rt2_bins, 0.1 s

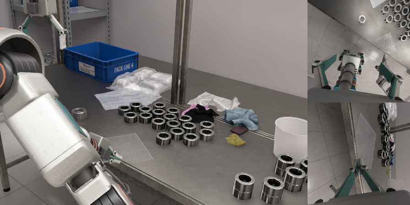R 431 -366 25, 74 -19 -65, 62 -17 76, 2. L 492 -55 402, 1 0 -100, 0 -100 0, 144. Camera -500 -798 712, 87 28 -41, 31 -95 3

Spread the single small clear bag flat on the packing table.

0 127 128 128 128 128 128 255 128 128 128 128 128 128 0
